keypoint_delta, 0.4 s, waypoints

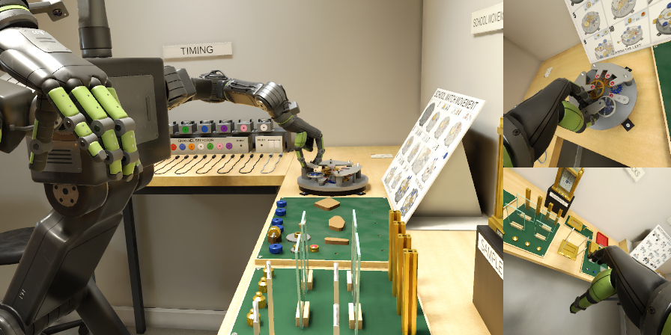R -178 90 472, 0 100 0, 93 0 -36, 96, tips 15 -12 123, 21 106 124, 4 106 125, -13 107 122, -28 104 102. L 151 281 1305, 2 100 0, -92 2 -39, 19, tips 15 -28 124, 24 -61 126, 6 -63 125, -10 -43 55, -22 -42 51. Base. Camera 344, -1 21 98, 100 5 0

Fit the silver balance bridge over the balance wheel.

R500500500 L500504500513500505486500494t501478493i498511496m499511496r500500500l500500500 B500500500
